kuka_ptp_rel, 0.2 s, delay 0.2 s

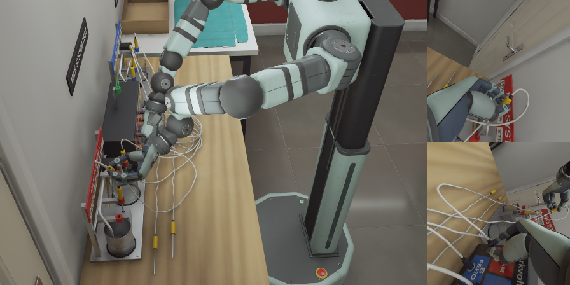R joints 101 -14 25 67 -8 -5 -78, 562 114 99, 34 -2 -94, 6 100 0, 0, tips 12 29 104, 14 47 106, 6 37 55, -8 32 49. L joints 102 37 53 97 68 62 126, 625 341 243, 100 6 -5, 8 -82 57, 7, tips 14 -28 104, 21 -49 106, 5 -48 105, -9 -36 47. Torso joints 834. Base. Camera 437 1113 1039, -6 -73 -68, -100 7 1

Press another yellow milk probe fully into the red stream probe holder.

R: PTP_REL {A1 -0.24, A2 -0.03, A3 -0.06, A4 -0.45, A5 -0.03, A6 -0.23, A7 -0.02}
R: GRIP(0.2)
L: PTP_REL {A1 -0.18, A2 -0.15, A3 0.03, A4 -0.15, A5 0.00, A6 0.04, A7 0.08}
L: GRIP(0.0)
L: SET_thumb({thumb_x -1.7, thumb_y 0.0, thumb_z -0.1})
L: SET_middle({middle_x -0.2, middle_y -1.0, middle_z 0.8})
